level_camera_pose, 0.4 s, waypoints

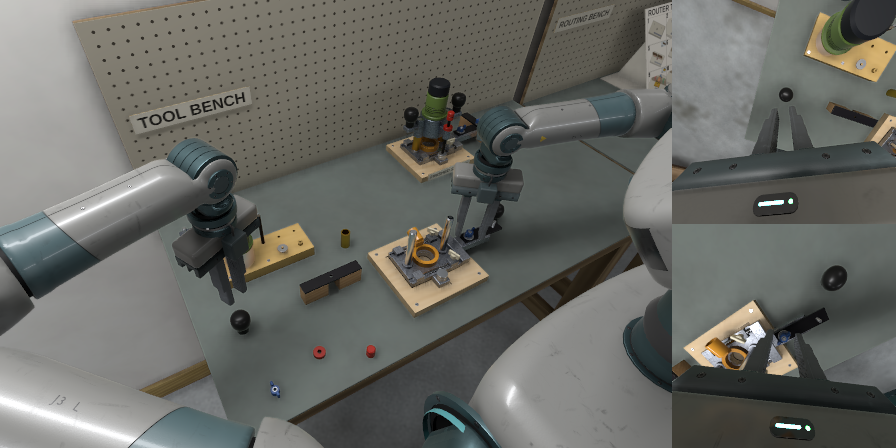R 300 698 666, 0 100 0, 98 0 -19, 39. L -174 614 442, -1 100 0, 56 1 83, 20. Base. Camera 761, 0 71 70, 100 0 0
R575675417500600500598500481039 L456653360499600500556501583020 B500500500

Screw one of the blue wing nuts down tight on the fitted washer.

R575675416501600500563500578039
